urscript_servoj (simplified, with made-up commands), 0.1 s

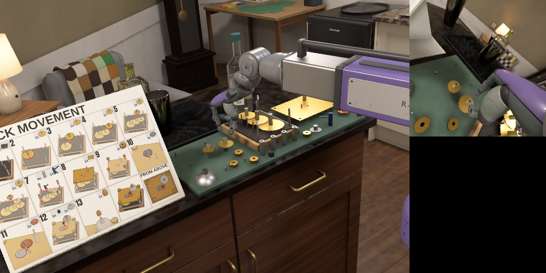R joints -34 92 116 2 -55 -2, 626 412 83, 0 0 -100, 81 58 0, 8, tips 15 28 122, 15 67 123, 6 36 86, -8 32 78, -18 33 70. Torso joints 710. Base. Camera -411 626 599, 88 -13 -45, -21 -97 -12
servoj([-0.5913, 1.6114, 0.116, 0.0289, -0.9631, -0.0392])
rq_move(232)
set_thumb([0.015, 0.028, 0.122])
set_index([0.015, 0.067, 0.123])
set_middle([0.006, 0.036, 0.086])
set_ring([-0.008, 0.032, 0.078])
set_little([-0.018, 0.033, 0.070])
set_torso([0.710])
set_base([0.000, 0.000, 0.0000])

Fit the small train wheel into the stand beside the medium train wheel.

servoj([-0.5915, 1.6047, 0.116, 0.0292, -0.9567, -0.0387])
set_middle([0.006, 0.036, 0.087])
set_ring([-0.008, 0.031, 0.077])
set_little([-0.018, 0.033, 0.071])
